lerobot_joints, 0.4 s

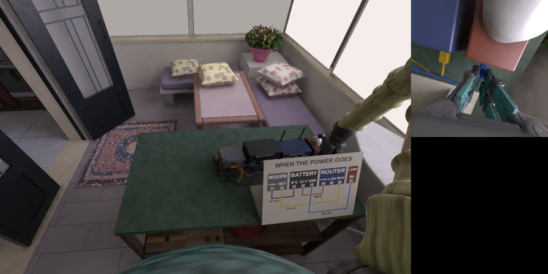R joints 122 44 -17 87 -14 -26 -30, 594 -741 66, 0 -1 -100, -6 -100 1, 12. Torso joints 761. Base. Head -12 45. Camera 130 -18 851, 69 -15 -71, -21 -98 0
{"j1.pos": 122.3, "j2.pos": 44.3, "j3.pos": -17.4, "j4.pos": 87.0, "j5.pos": -14.1, "j6.pos": -25.7, "j7.pos": -30.4, "grip.pos": 11, "t1.pos": 760.5, "forward.pos": 0.0, "left.pos": 0.0, "turn_left.pos": 0.0, "pan.pos": -12.1, "tilt.pos": 45.1}

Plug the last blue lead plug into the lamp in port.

{"j1.pos": 121.6, "j2.pos": 44.1, "j3.pos": -16.8, "j4.pos": 86.0, "j5.pos": -14.0, "j6.pos": -26.3, "j7.pos": -30.3, "grip.pos": 6, "t1.pos": 760.5, "forward.pos": 0.0, "left.pos": 0.0, "turn_left.pos": 0.0, "pan.pos": -12.1, "tilt.pos": 45.1}
